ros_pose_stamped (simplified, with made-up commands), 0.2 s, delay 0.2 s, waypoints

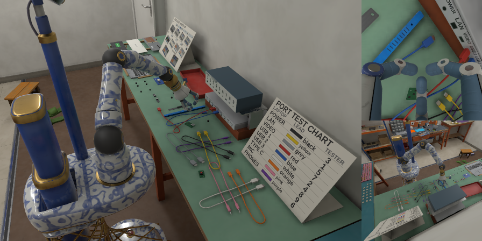R 544 344 863, 54 -11 -84, 23 -93 27, 16, tips 0 -16 133, 14 8 132, -14 8 133. Base. Camera 26 -916 1722, 27 77 -57, 94 -35 -3
pose: {position: {x: 0.5439, y: 0.3443, z: 0.8632}, orientation: {x: 0.946, y: 0.151, z: 0.268, w: 0.100}}
gripper: {position: 0.0156}
thumb: {thumb_x: 0.0000, thumb_y: -0.0159, thumb_z: 0.1326}
index: {index_x: 0.0137, index_y: 0.0077, index_z: 0.1325}
middle: {middle_x: -0.0138, middle_y: 0.0077, middle_z: 0.1327}
base: {forward: 0.0000, left: 0.0000, turn_left: 0.000}

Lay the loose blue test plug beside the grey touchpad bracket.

pose: {position: {x: 0.5716, y: 0.3464, z: 0.8412}, orientation: {x: 0.947, y: 0.150, z: 0.267, w: 0.100}}
gripper: {position: 0.0158}
thumb: {thumb_x: 0.0000, thumb_y: -0.0160, thumb_z: 0.1327}
index: {index_x: 0.0137, index_y: 0.0080, index_z: 0.1324}
middle: {middle_x: -0.0137, middle_y: 0.0077, middle_z: 0.1328}
base: {forward: 0.0000, left: 0.0003, turn_left: 0.000}
